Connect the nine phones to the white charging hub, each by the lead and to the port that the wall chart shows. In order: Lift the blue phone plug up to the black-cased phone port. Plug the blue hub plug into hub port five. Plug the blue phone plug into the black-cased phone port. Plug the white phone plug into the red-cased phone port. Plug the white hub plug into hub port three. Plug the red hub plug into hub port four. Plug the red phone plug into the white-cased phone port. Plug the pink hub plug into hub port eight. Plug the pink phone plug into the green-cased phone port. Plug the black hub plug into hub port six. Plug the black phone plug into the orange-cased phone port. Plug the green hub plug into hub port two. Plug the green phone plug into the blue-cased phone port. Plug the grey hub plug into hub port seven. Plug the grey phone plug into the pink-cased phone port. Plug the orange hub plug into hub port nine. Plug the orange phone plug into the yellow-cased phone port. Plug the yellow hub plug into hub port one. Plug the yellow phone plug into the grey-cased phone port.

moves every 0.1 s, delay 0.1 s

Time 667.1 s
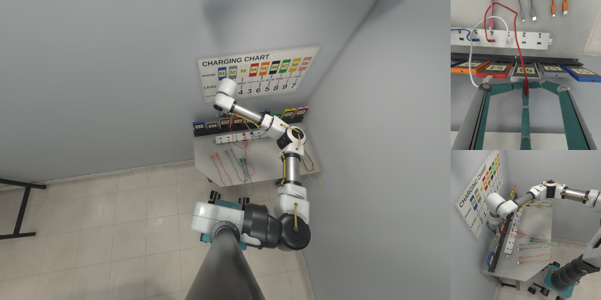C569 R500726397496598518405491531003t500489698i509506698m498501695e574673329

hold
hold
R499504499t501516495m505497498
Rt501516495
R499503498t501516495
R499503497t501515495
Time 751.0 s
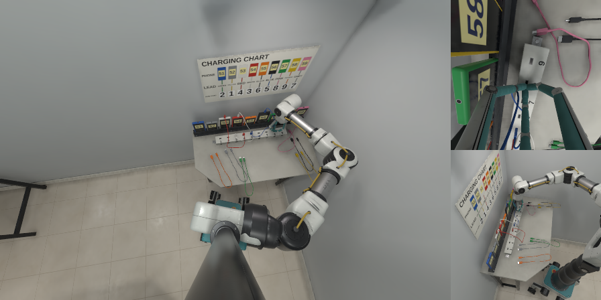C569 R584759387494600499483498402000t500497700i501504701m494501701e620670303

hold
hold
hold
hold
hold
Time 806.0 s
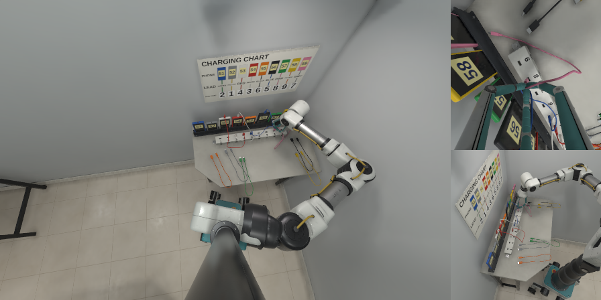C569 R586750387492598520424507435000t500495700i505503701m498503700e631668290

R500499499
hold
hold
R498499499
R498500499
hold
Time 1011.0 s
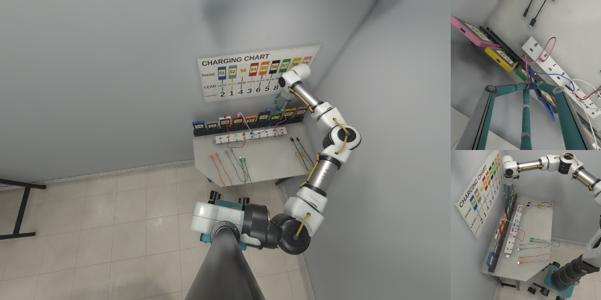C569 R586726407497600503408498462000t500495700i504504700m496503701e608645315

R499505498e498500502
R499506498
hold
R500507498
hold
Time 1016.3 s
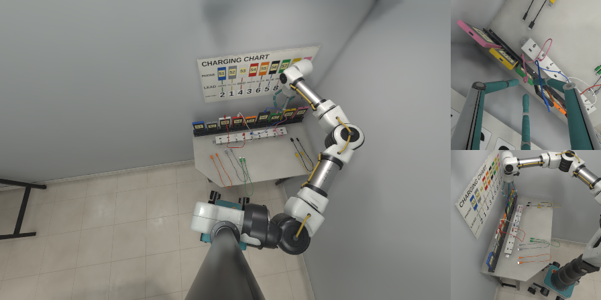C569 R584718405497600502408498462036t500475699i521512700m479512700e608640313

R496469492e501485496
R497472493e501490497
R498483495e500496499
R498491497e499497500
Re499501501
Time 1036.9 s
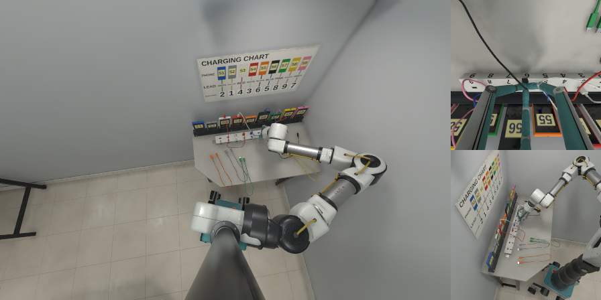C569 R561751373495593537407482533000t500496700i504505701m492504698e631656291

R495478512480506498500
R494480515481509498500e469474535
R493484518484511499500
R493489519489512499500
R494495519493511500500
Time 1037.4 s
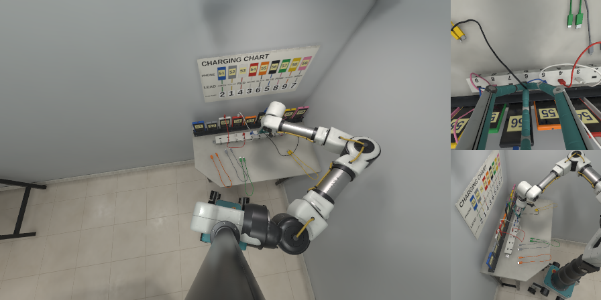C569 R560744378499599511412494548000t500496700i504505701m492504698e619644305

R496501515496508499500
R497506511498505500500
R498508506
R499508503
R499504501
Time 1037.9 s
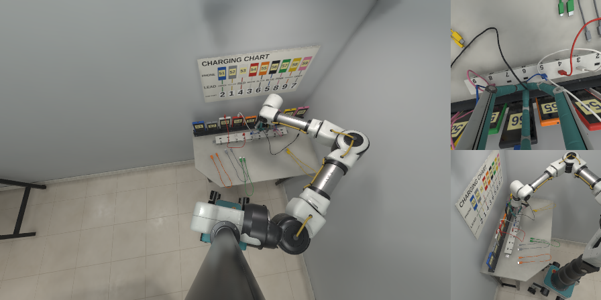C569 R559746383500600507416496555000t500496700i504505701m492504698e615646309

hold
hold
hold
hold
hold
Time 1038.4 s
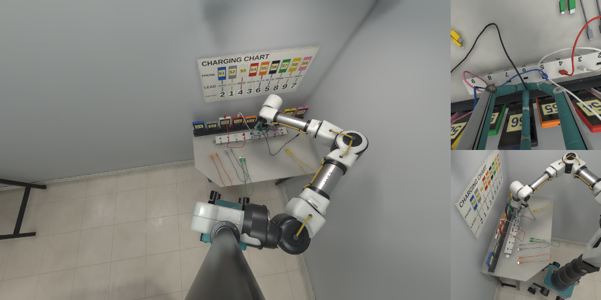C569 R559747383500600507416496555000t500496700i504505701m492504698e614647310

hold
R498495501499500500500
R498491502t500514494i482487491m512493495
R497485504498500500500i481487491m513493495
R497483504498500499500
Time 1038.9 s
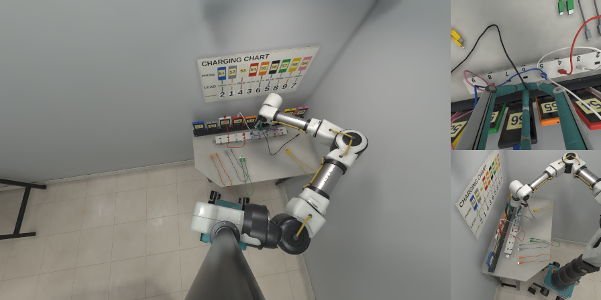C569 R559746383500600506416496555000t500496700i504504700m492504698e614646310

R498486501498500499500
R500493497498500500500
R502502492t500515494
R503508489
R503511489e506502495
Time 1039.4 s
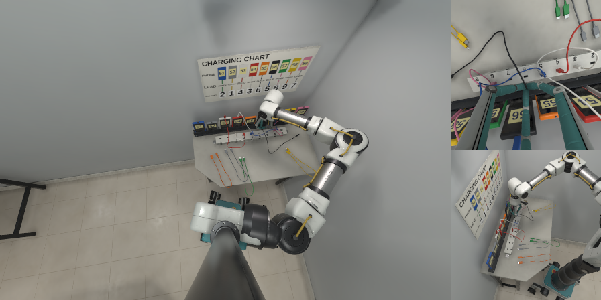C569 R559743383500600504416498555000t500496700i504504700m492504698e613645310

R503511490e506503495
R502509493
R501509494
R500505496
hold
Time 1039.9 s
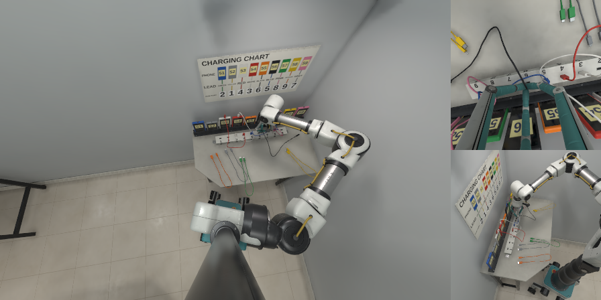C569 R560747379500600503416498555000t500496700i504504700m492504698e615646309

hold
hold
R498500497
R498502496
R497503495
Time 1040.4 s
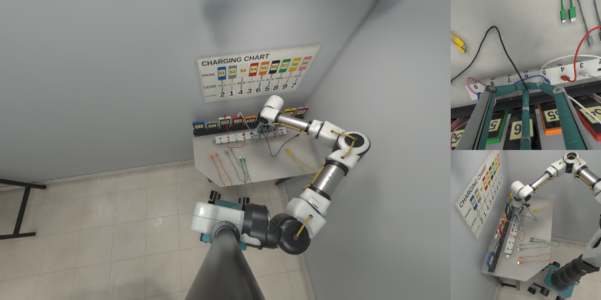C569 R560748379500600503416498555000t500496700i504504700m492504698e616646308

R497503495
R498503496
R498503497
R499503498
R499503499
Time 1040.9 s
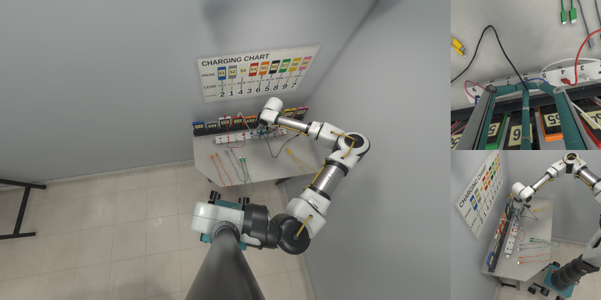C569 R560750378500600503416498555000t500496700i504504701m492504698e616647308

R499502501
R498500503
R497499505
R497499505
R498499506
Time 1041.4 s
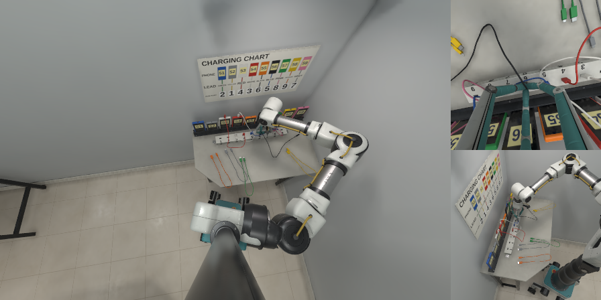C569 R560750379500600503416498555000t500496700i504504700m492504698e615648309

R498499505
R498500506
R498500505
hold
R499499501
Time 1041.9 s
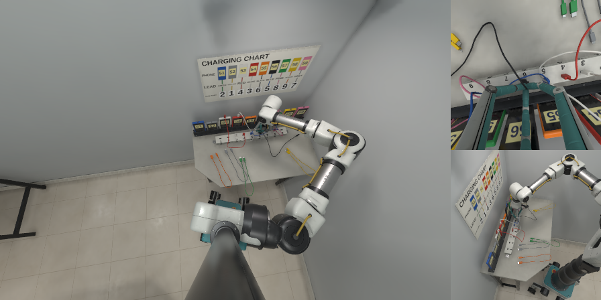C569 R559750382500600503416498555000t500496700i504504700m492504698e614648310

hold
hold
hold
R497499500
R496499500
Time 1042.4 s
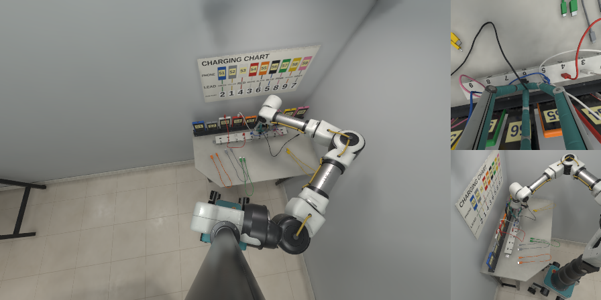C569 R559750382500600503416498555000t500496700i504504700m492504698e613648311

R495499501
R495499502
R494499502
R494499501
hold
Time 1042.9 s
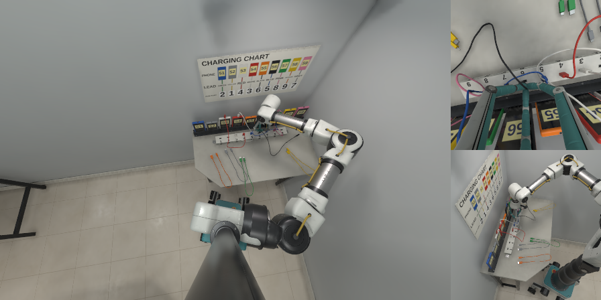C569 R558750383500600503416498555000t500496700i504504700m492504698e612648312

R498498500
hold
hold
hold
R498499500
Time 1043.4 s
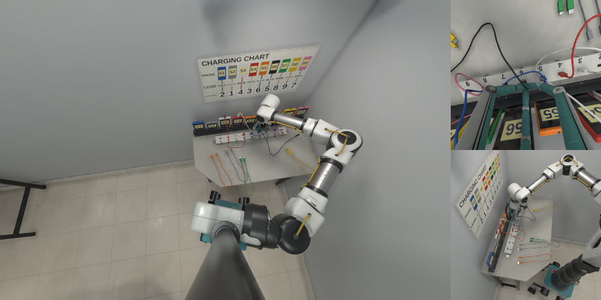C569 R557750383500600503416498555000t500496700i504504700m492504698e612648312

R498499501
R497500502
R497500502
hold
R499499500
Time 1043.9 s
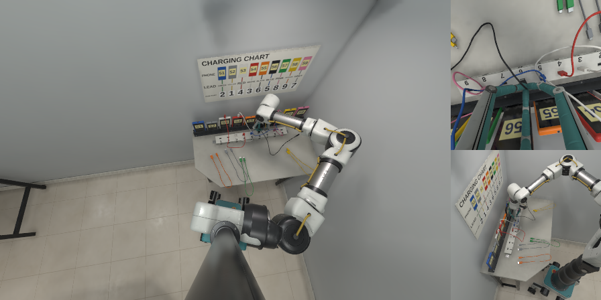C569 R557751384500600503416498555000t500496700i504504700m492504698e611649313

R501500500
R502500499
R503500499
R503500498
R503500497
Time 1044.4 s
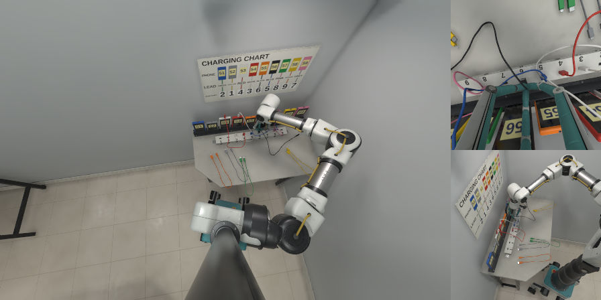C569 R558751384500600504416498555000t500496700i504505700m492504698e611649312

R502500496
R502500496
R501501497e502499499
R501501498e500499500
hold
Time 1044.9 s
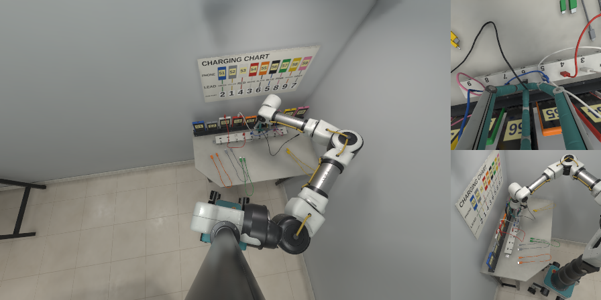C569 R559751383500600504416498555000t500496700i504505700m492504698e613649312

hold
hold
hold
hold
hold
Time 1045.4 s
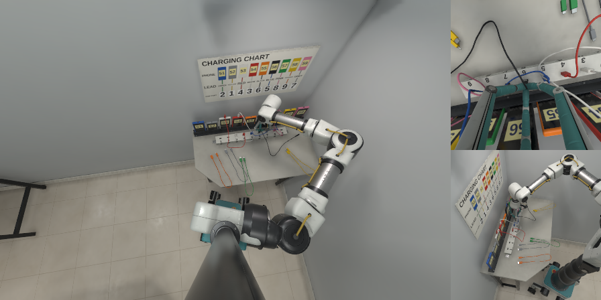C569 R559751383500600504416498555000t500496700i504504700m492504698e613649312

R498500499
R497500499
R496500500
R495499500
R495499501
R495498501
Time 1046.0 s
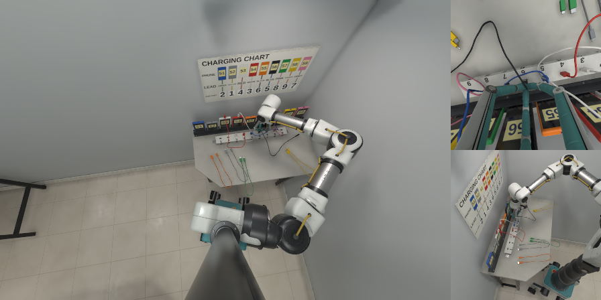C569 R558751383500600504416498555000t500496700i504504700m492504698e612649312

hold
R496498499
R496498499
R495498499
R495499499
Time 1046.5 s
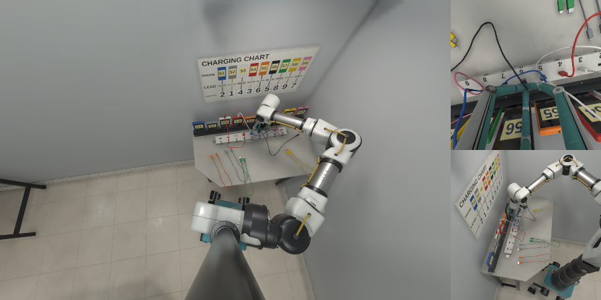C569 R557751384500600503416498555000t500496700i504504700m492504698e611648312

R496499499
R497499498
hold
R498499499
hold
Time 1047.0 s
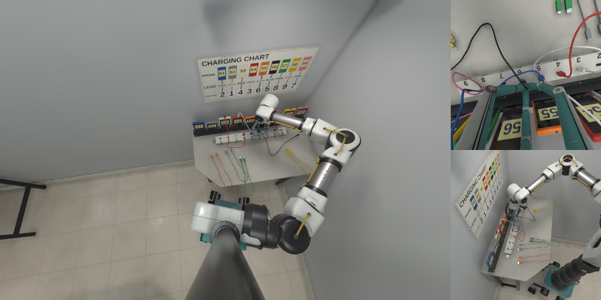C569 R556751383500600503416498555000t500496700i504504700m492504698e611649313

hold
hold
hold
R500499499t500516494i480486490m515492494
Rt500517493i478485489m516491493
